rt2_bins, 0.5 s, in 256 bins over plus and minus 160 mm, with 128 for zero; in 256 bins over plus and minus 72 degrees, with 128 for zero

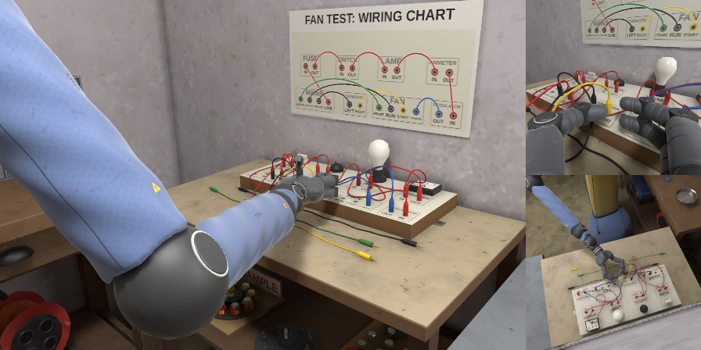R 903 -299 81, 94 31 -17, 31 -95 0, 16, tips 0 -19 159, 15 18 160, -15 20 161. Base. Camera -93 -909 496, 75 58 -32, 60 -80 -4

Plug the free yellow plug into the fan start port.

0 94 75 165 126 145 140 208 128 123 128 128 133 128 128 132 127 128 128 128
